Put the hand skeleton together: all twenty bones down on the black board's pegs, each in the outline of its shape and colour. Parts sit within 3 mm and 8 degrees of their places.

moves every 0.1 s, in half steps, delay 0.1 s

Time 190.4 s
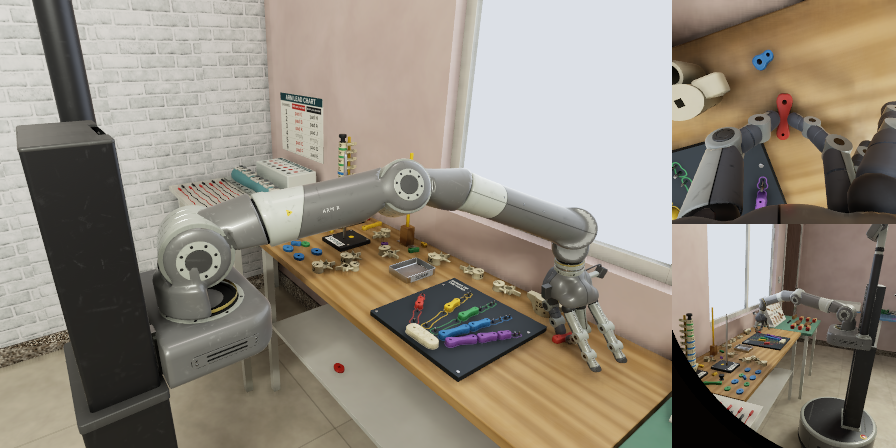C522 R634654464518598505524500403009t500482676i530621660m500515678r470618663e527560450

R500492500i500494504r500502499
R500484500
R500480500
R500486500i500499501r500498501
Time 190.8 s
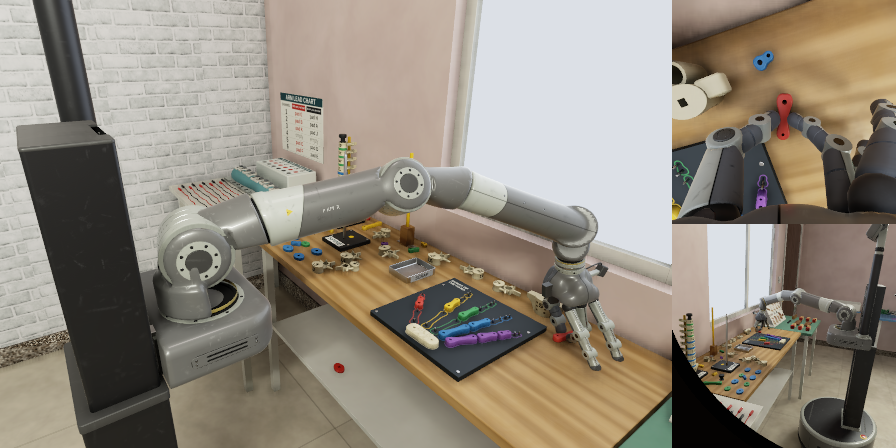C522 R634652464518598505524500403009t500483676i530614665m500515678r470618663e526559450

Rr500497502
Rr500496503
hold
R500498500500498500500
R497490501500496500500
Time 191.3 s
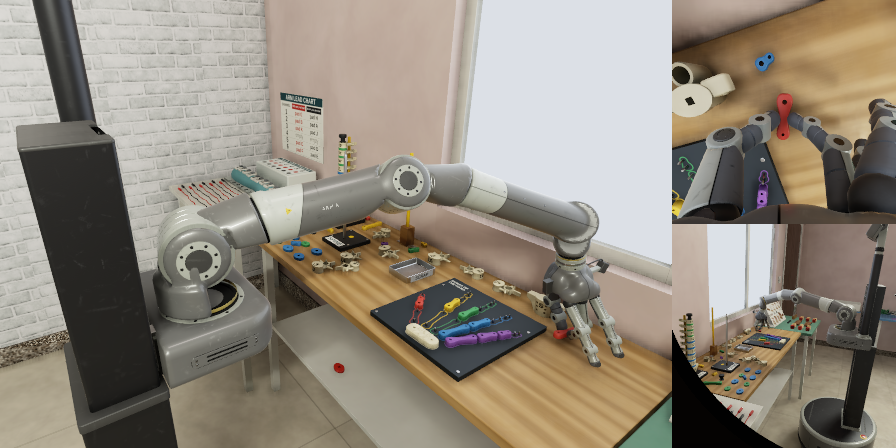C522 R634651464518598505524500403009t500483676i530613666m500515678r470614665e526558450

R496478500500492500500
R483466504500474500500
R470464505500454500500
R455472509500436500500
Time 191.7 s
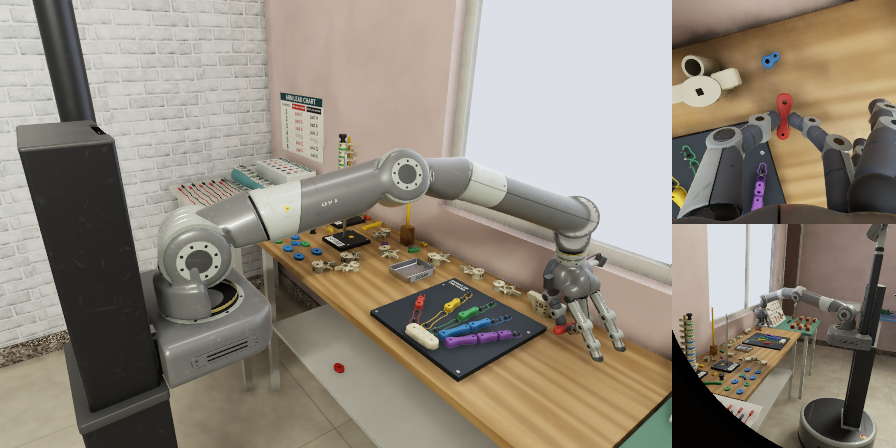C522 R632647464518598507533500406009t500483676i530613666m500515678r470614666e525553450

R443488511500422500500
R440498514500416500500
R440498514499416502500
R438498513499416502500
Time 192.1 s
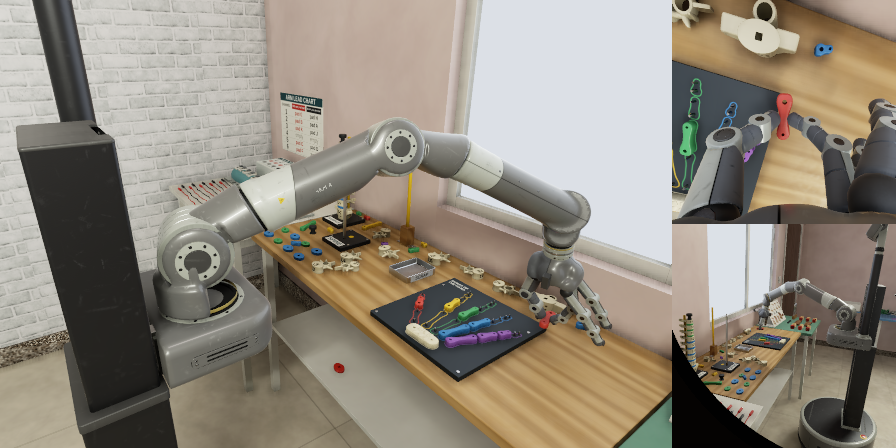C522 R619643467511598516583500445009t500483676i530613666m500515678r470614666e521536445

R438500513499416502500
R438500513499414502500
R440500514499414502500
R439500516499416502500
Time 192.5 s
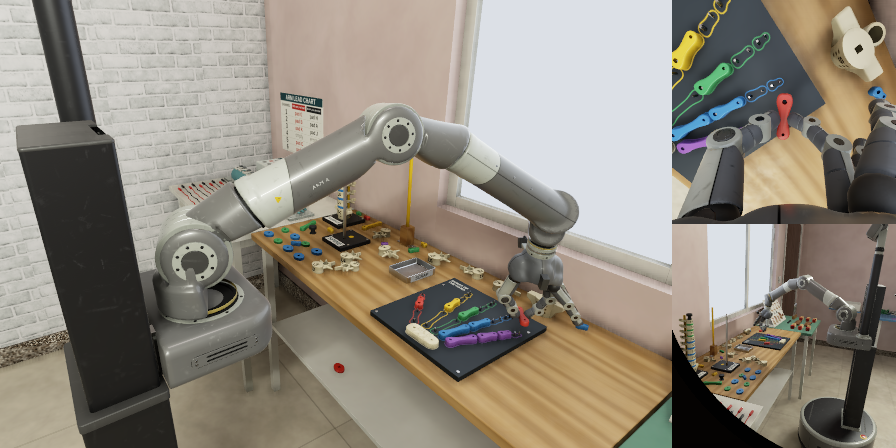C522 R605643471499598519600499506009t500483676i530613666m500515678r470614666e519530441

R439500516499416502500
R439500516499414502500
R439500516499414502500
R438500518499416502500
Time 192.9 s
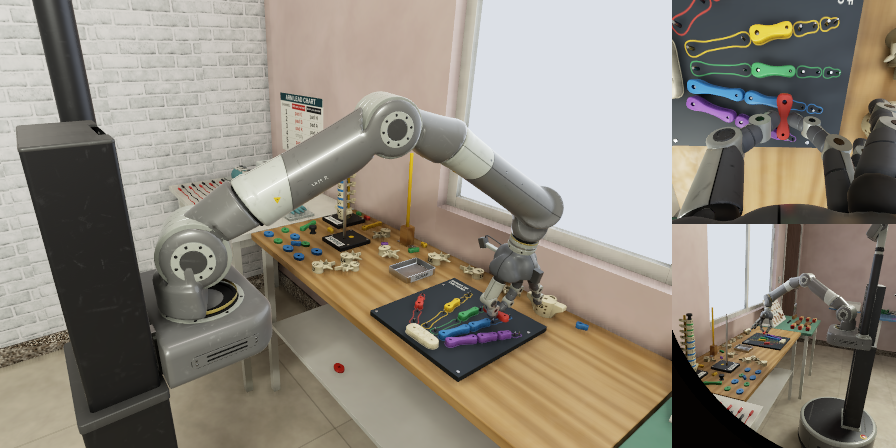C522 R592643474488598514575500566009t500483676i530613666m500515678r470614666e517527439

R438500518499416502500
R437500517499416502500
R437500517500416500500
R437500517500416500500
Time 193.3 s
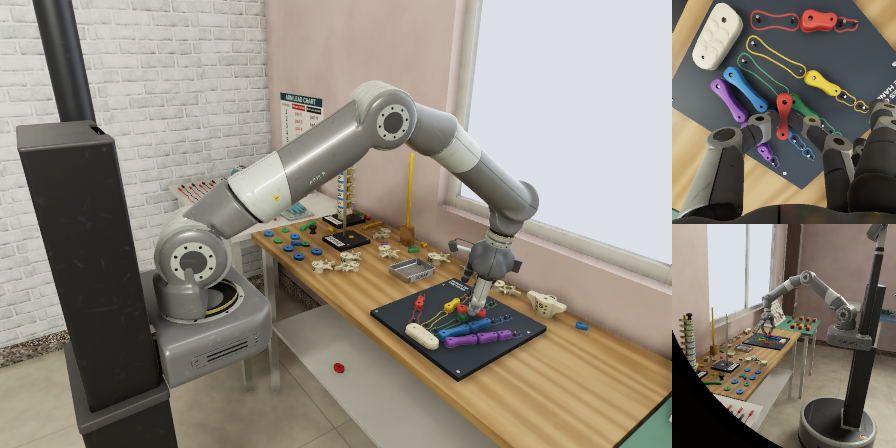C522 R578643478482598504520500598009t500483676i530613666m500515678r470614666e514522440

R437498517499414502500
R438500520497414501500
R436500519498416499500
R435500516499416502500
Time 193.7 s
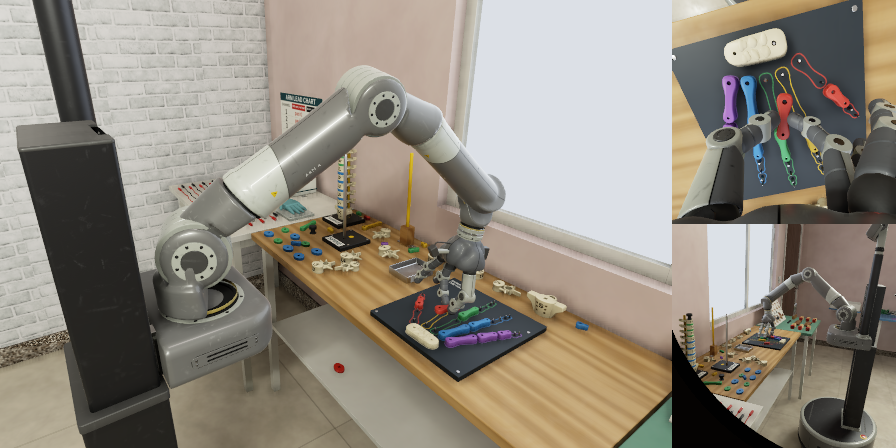C522 R564643481484598492456500590009t500483676i530613666m500515678r470614666e508516443

R437500515499418502500
R446508515500424500500
R456516512500436500500
R471518507499458502500
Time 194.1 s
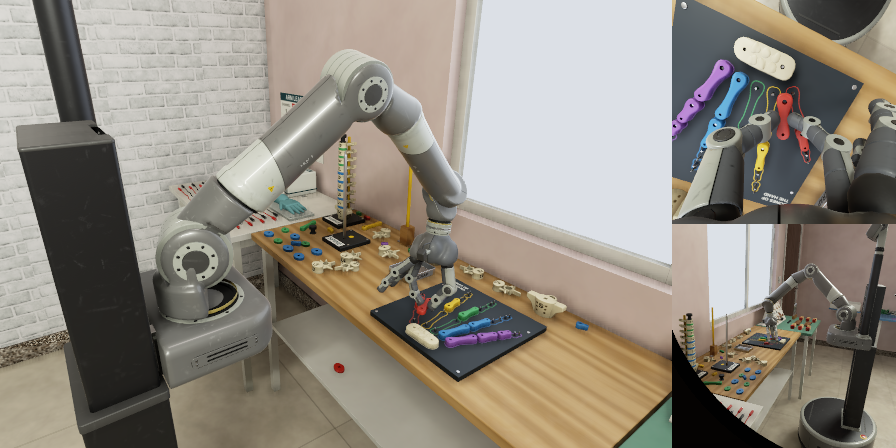C522 R551644485491598484413500549009t500483676i530613666m500515678r470614666e504511444

R485516505499478502500
R495508502
hold
hold
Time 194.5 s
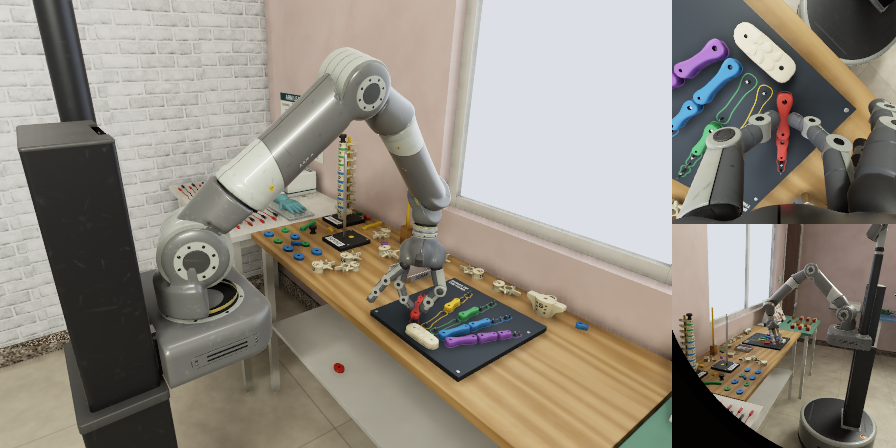C522 R548647485493598482406500534009t500483676i530613666m500515678r470614666e504512445

hold
R500504500
R501508498501500498500
R501512498
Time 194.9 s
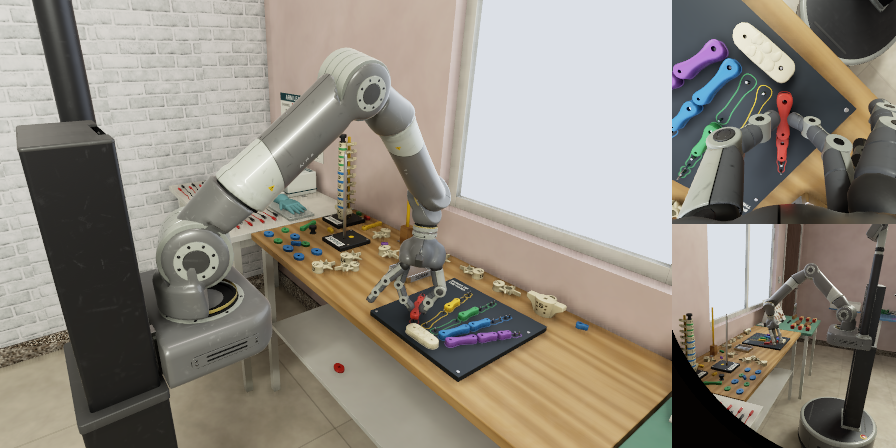C522 R548648485494598482406500535009t500483676i530613666m500515678r470614666e504512445

R500512500
R499512502
R500510500
hold
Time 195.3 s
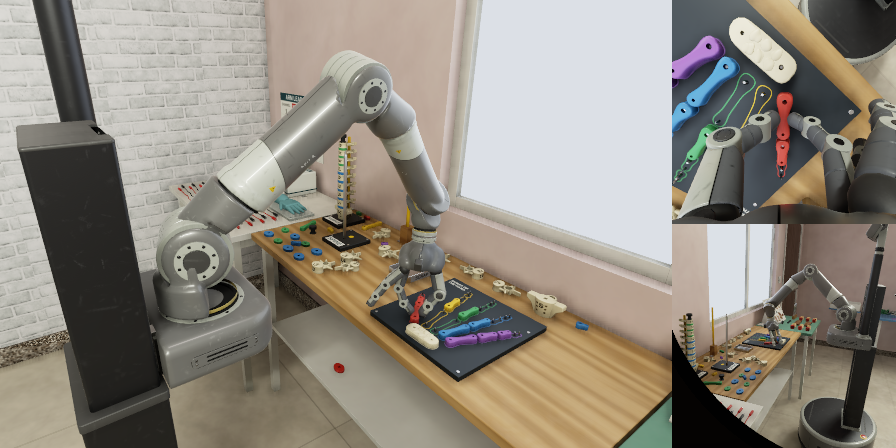C522 R548650485494598482406500535009t500483676i530613666m500515678r470614666e505513445

hold
Rt500503499m500496499r500499500
R500500500t500501500m500499500
R500498500t500499500m500501500r500501500
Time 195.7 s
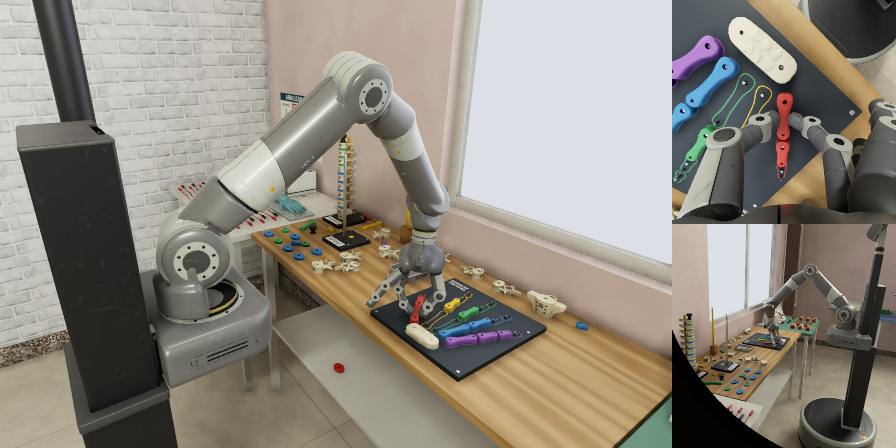C522 R548650485494598482406500535009t500483676i530613666m500515679r470613666e505513445

R500496500t500498500m500502500
R497488503t500496500m500503500
R492476510500502500500t500500499m500499500
R480466527500506500500t500496500i500504497m500504500r500504497
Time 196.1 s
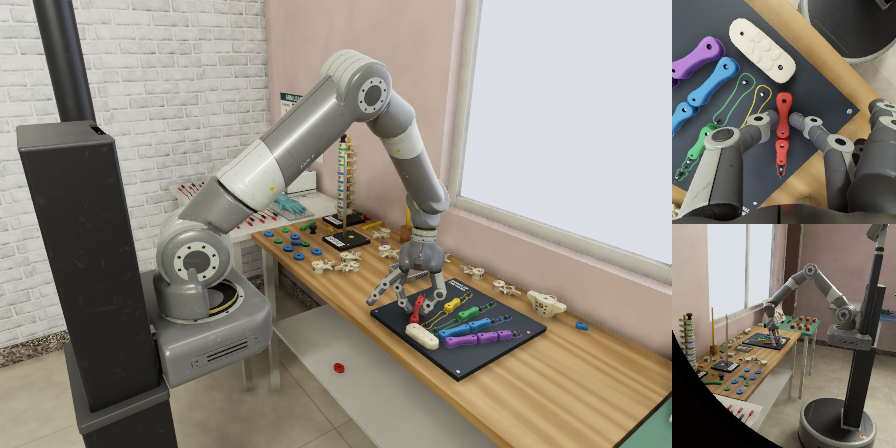C522 R548648486494598483406500535014t500480676i530613666m500517679r470615666e503512445

R465464548503512499500t500491499i500508494m500509499r500505496
R448476574503518499500t500491500i500509493r500505496
R434490592504520500500i500507494r500505496
R428498600504522500500i500505496r500505496
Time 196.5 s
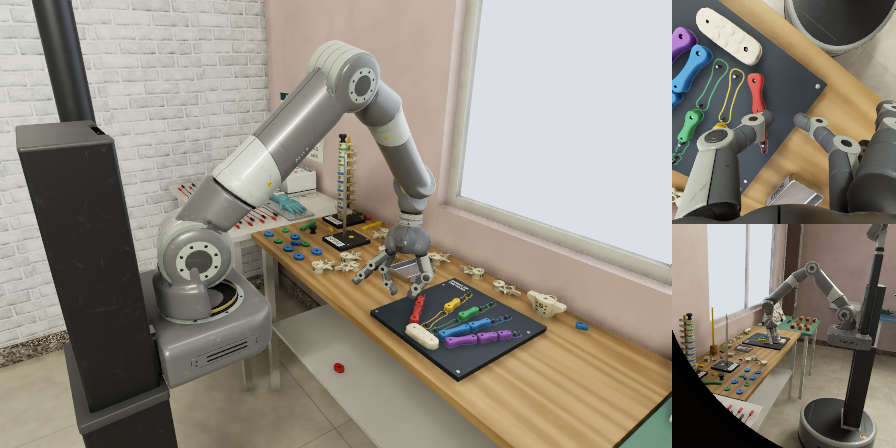C522 R537642501493599486411500546029t500473676i530621660m500525678r470620662e498509451

R426500601504522500500r500505495
R424500600505522498500
R423500602507522499500
R425498603507520499500
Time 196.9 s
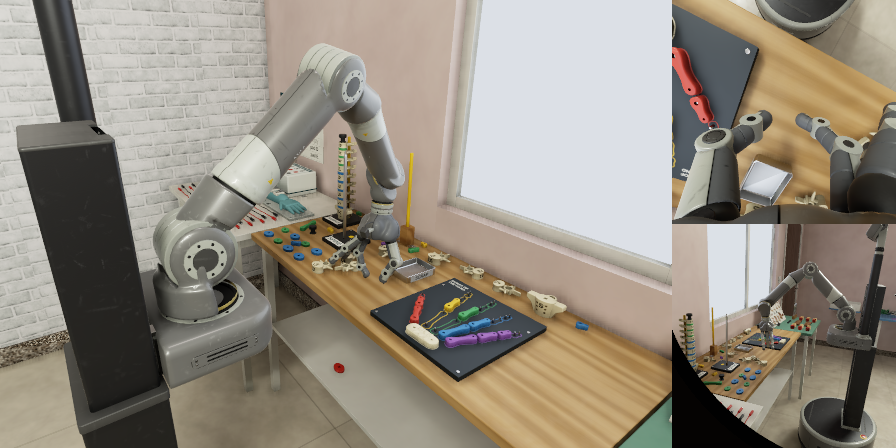C522 R520642524492599490421499561031t500472676i530625657m500526678r470624657e493510462

R426500601504520500500
R426500601504522500500
R423500602505522498500
R424500600506520496500
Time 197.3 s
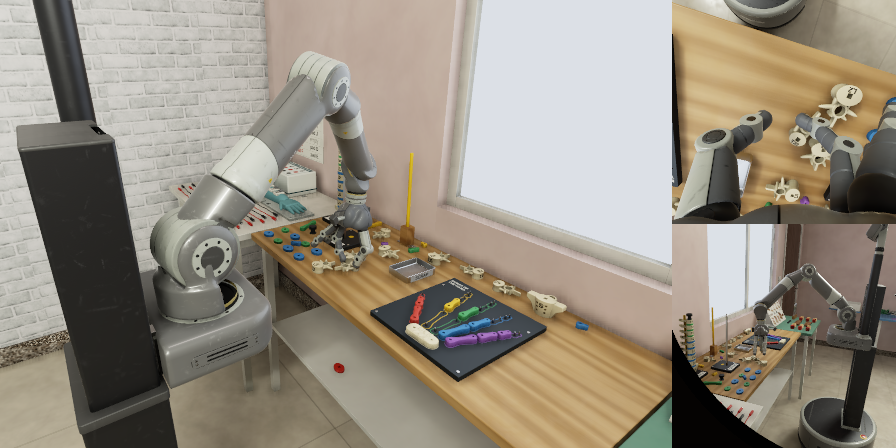C522 R504642546492600494432499573032t500472676i530624657m500526678r470624657e486514474

R424500600506520496500
R426500601505522498500
R425498603507522499500
R425500603506520496500
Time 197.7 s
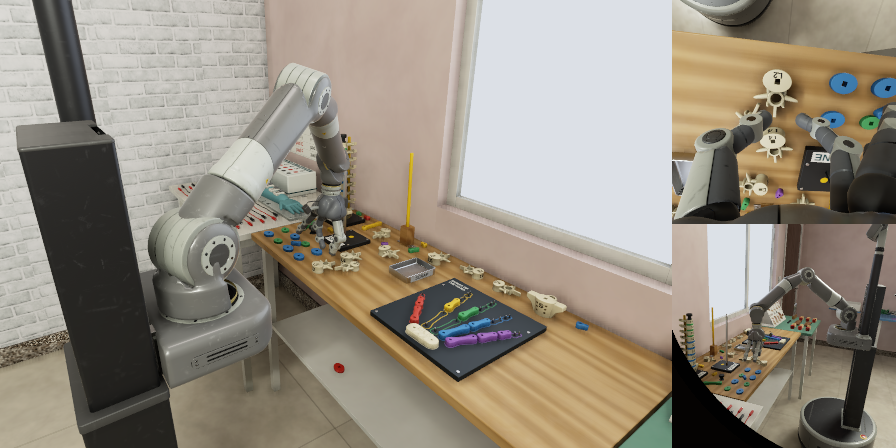C522 R487642569494600499445497584032t500472676i530624657m500526678r470624657e477521487

R423500602506520496500
R423502602506522496500
R429504598506522496500
R436518586505518498500
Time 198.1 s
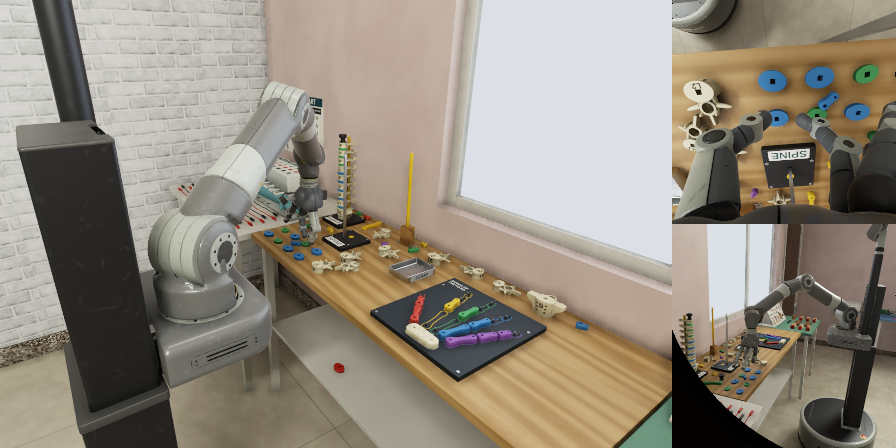C522 R470643592497600503460496591032t500472676i530624657m500526678r470624657e465532501

R449532570503514497500
R468534545503510497500
R484526524503506499500
R496512509
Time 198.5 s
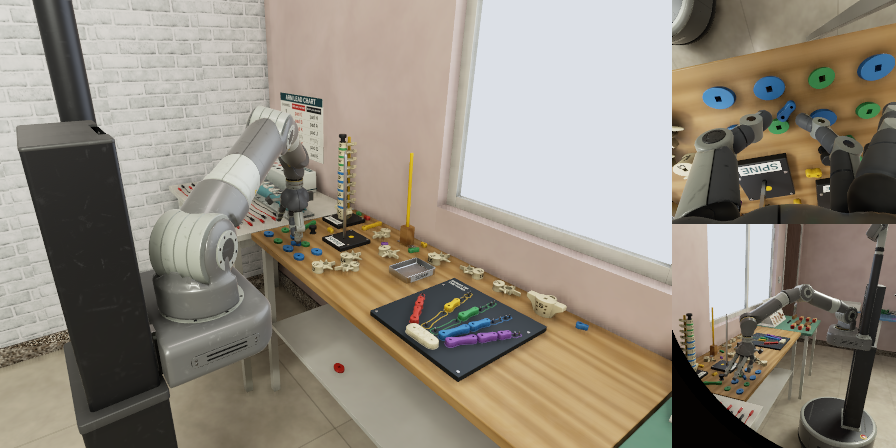C522 R462649602499600504467496594032t500472676i530624657m500526678r470624657e458542507

hold
hold
hold
hold
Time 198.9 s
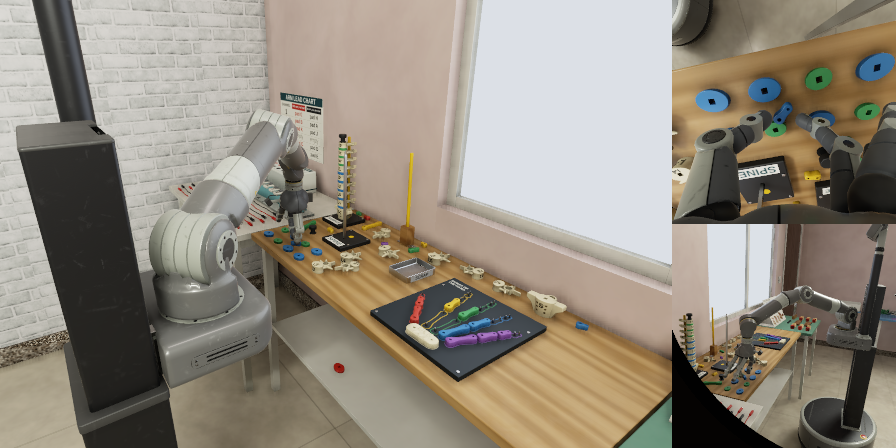C522 R462650603498600504468495595032t500472676i530624657m500526678r470624657e458544508

R501510498
R501518498
R500522500
R500518500
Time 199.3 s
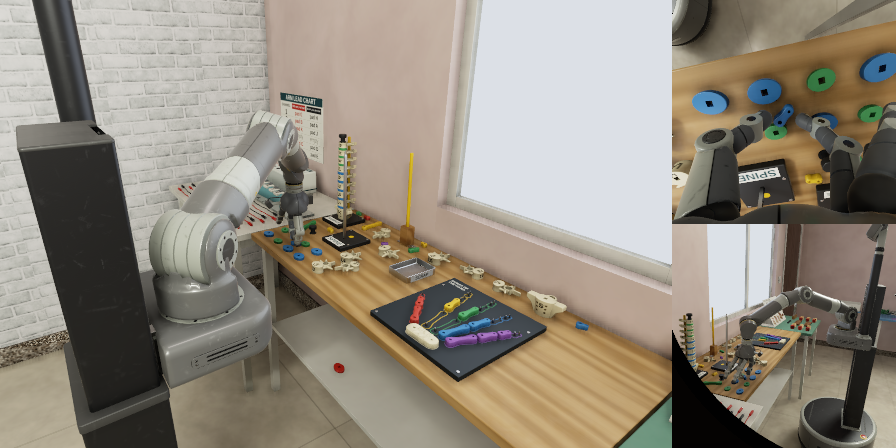C522 R462653603498600504468495594032t500472676i530624657m500526678r470624657e458546509

R500510500
hold
Rt500505500m500495500
hold
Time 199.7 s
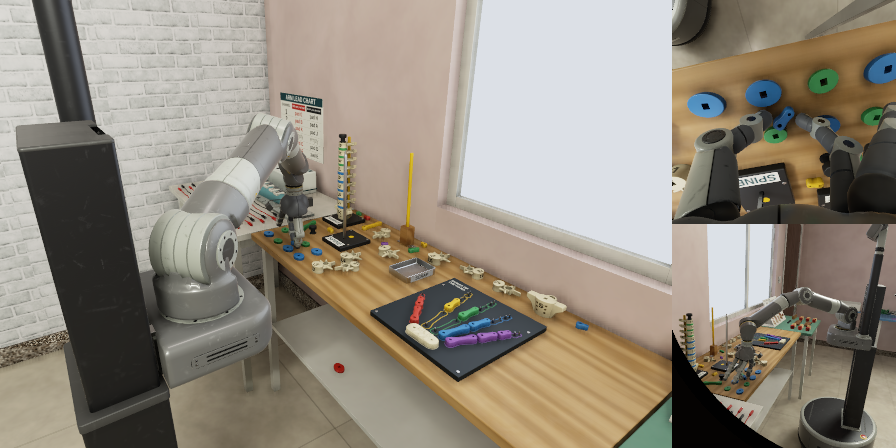C522 R462654603498600504468496595031t500472676i530624657m500526678r470624657e458547509

Rt500505500m500495500
R500504500t500505500m500495500
Rt500505500m500495500
Rt500505500m500495500
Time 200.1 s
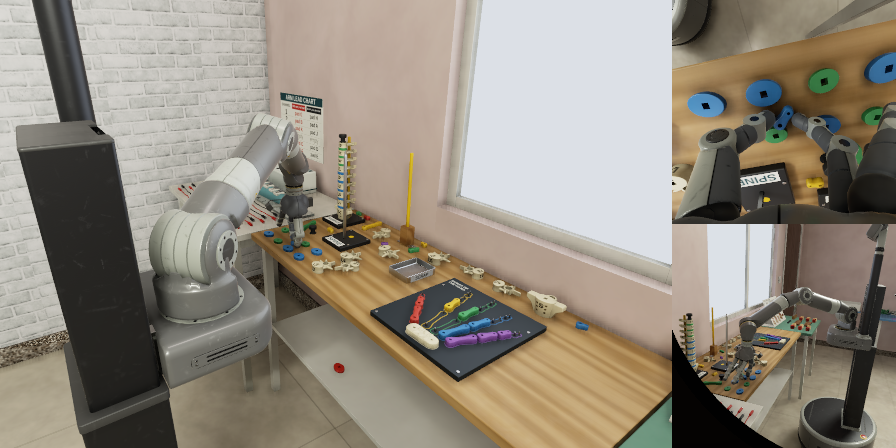C522 R462654603498600504468496595019t500477676i530624657m500519678r470624657e458547509

Rt500505500m500495500
Rt500505500m500495500
Rt500505500m500495500
Rt500506500m500495500
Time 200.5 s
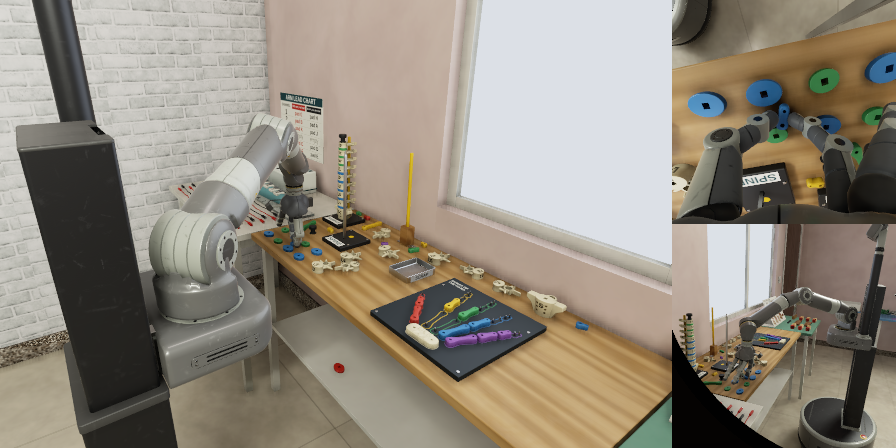C522 R462654603498600504468496595010t500481676i530624657m500514678r470624657e458547509

Rt500502499m500497499r500499501
Rt500502499i500496504m500496498r500496504
R500504500i500494505r500495504
Ri500494505r500493506
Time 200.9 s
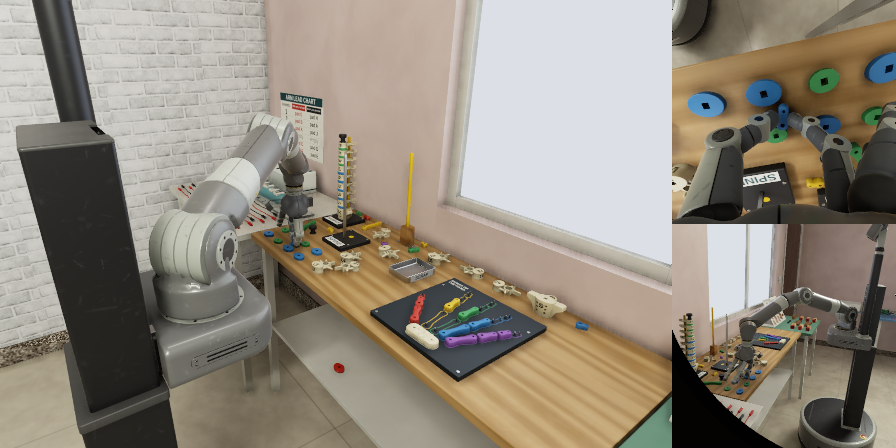C522 R462654603498600504468496594009t500482676i530622660m500514678r470622659e458547509

R500500500r500493506
R500496500t500502499i500496503r500494504
R500490500i500496503r500496503
R500482500
